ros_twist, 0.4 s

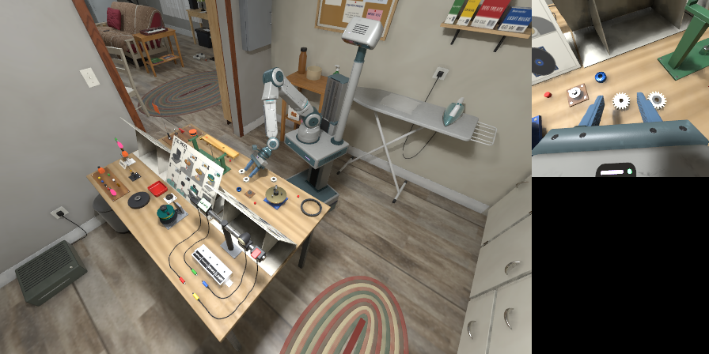R 590 80 883, 75 -6 -66, -8 -100 -1, 56. Base. Camera 1014 924 1811, -38 -58 -72, -84 55 -1

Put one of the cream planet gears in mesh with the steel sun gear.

twist: {linear: {x: 0.005, y: -0.002, z: -0.015}, angular: {x: 0.00, y: 0.00, z: 0.03}}
gripper: {position: 0.056}
cmd_vel: {linear: {x: 0.000, y: 0.000}, angular: {z: 0.000}}
